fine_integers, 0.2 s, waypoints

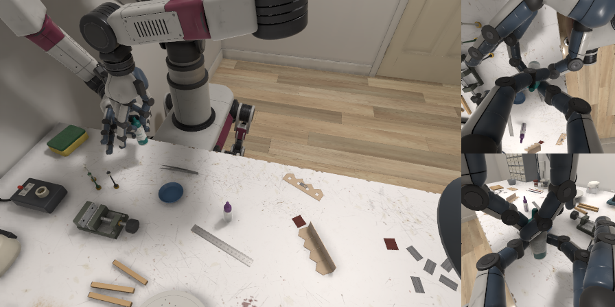R 450 35 105, 58 79 -21, 80 -60 0, 19, tips 0 -20 144, 23 86 142, 0 17 145, -23 86 142. L 448 49 139, 1 1 -100, -94 33 -1, 12, tips 0 7 143, 23 7 141, 0 -22 146, -23 -78 145. Camera 884 408 588, -64 -18 -75, -26 97 -1
45046,3456,10537,-18589,-9344,-15019,1946,0,-1996,14421,2303,8585,14189,0,1720,14523,-2303,8583,14190,44788,4891,13887,-18053,25570,15,1210,0,742,14268,2303,677,14126,0,-2238,14606,-2303,-7767,14529

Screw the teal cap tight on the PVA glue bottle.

45044,3582,10583,-18549,-9418,-15004,444,0,1073,12826,2303,8575,14196,0,-2599,11805,-2303,8573,14197,44799,4794,13871,-18080,25575,11,1560,0,1042,14268,2303,77,14226,0,-2438,14606,-2303,-7757,14536
